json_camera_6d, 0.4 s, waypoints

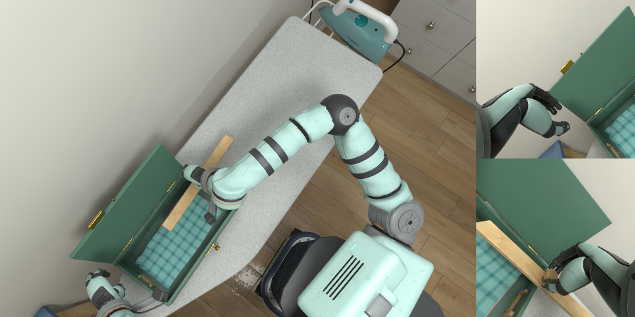R -111 58 926, -3 22 98, -82 -56 10, 18, tips 13 23 105, 18 53 106, 3 54 105. L -268 263 741, -10 17 98, 82 58 -1, 24, tips 13 -21 105, 18 -57 106, 4 -58 105. Base. Camera 1921, -1 -25 -97
{"right": {"position": [-0.111, 0.058, 0.926], "rotation": [-0.566, 0.801, -0.196, -0.824, -0.558, 0.097], "gripper": 0.018, "thumb": [0.013, 0.023, 0.105], "index": [0.018, 0.053, 0.106], "middle": [0.003, 0.054, 0.105]}, "left": {"position": [-0.268, 0.263, 0.741], "rotation": [0.569, -0.799, 0.196, 0.816, 0.578, -0.012], "gripper": 0.024, "thumb": [0.013, -0.021, 0.105], "index": [0.018, -0.057, 0.106], "middle": [0.004, -0.058, 0.105]}, "base": [0.000, 0.000, 0.000]}

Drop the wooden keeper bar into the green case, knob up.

{"right": {"position": [-0.174, 0.192, 0.896], "rotation": [-0.564, 0.816, -0.122, -0.794, -0.496, 0.351], "gripper": 0.003, "thumb": [0.013, 0.029, 0.103], "index": [0.017, 0.049, 0.104], "middle": [0.003, 0.053, 0.105]}, "left": {"position": [-0.268, 0.263, 0.741], "rotation": [0.569, -0.799, 0.195, 0.816, 0.578, -0.011], "gripper": 0.024, "thumb": [0.013, -0.021, 0.105], "index": [0.018, -0.057, 0.106], "middle": [0.004, -0.057, 0.105]}, "base": [0.000, 0.000, 0.000]}
